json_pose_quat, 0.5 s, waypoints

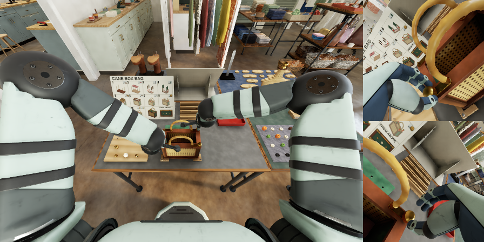R 515 -90 172, 0 -1 -100, 99 -11 0, 28, tips 13 19 104, 20 60 106, 5 59 105, -9 34 56. L 424 92 148, 0 0 -100, -100 -9 0, 15, tips 14 -26 104, 20 -52 105, 4 -53 105, -8 -36 47. Base. Head 0 50. Camera 131 -1 679, 64 0 -77, 0 -100 0
{"right": {"position": [0.515, -0.090, 0.172], "rotation": [0.004, 0.743, 0.669, -0.003], "gripper": 0.028, "thumb": [0.013, 0.019, 0.104], "index": [0.020, 0.060, 0.106], "middle": [0.005, 0.059, 0.105], "ring": [-0.009, 0.034, 0.056]}, "left": {"position": [0.424, 0.092, 0.148], "rotation": [0.001, -0.737, 0.676, -0.001], "gripper": 0.015, "thumb": [0.014, -0.026, 0.104], "index": [0.020, -0.052, 0.105], "middle": [0.004, -0.053, 0.105], "ring": [-0.008, -0.036, 0.047]}, "base": [0.000, 0.000, 0.000], "head": [-0.001, 0.879]}

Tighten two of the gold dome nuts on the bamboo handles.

{"right": {"position": [0.515, -0.089, 0.150], "rotation": [0.000, 0.743, 0.669, -0.007], "gripper": 0.023, "thumb": [0.013, 0.023, 0.104], "index": [0.020, 0.055, 0.106], "middle": [0.005, 0.056, 0.105], "ring": [-0.008, 0.034, 0.056]}, "left": {"position": [0.424, 0.093, 0.147], "gripper": 0.000, "thumb": [0.014, -0.034, 0.102], "index": [0.019, -0.047, 0.104], "middle": [0.005, -0.048, 0.103]}, "head": [0.001, 0.879]}
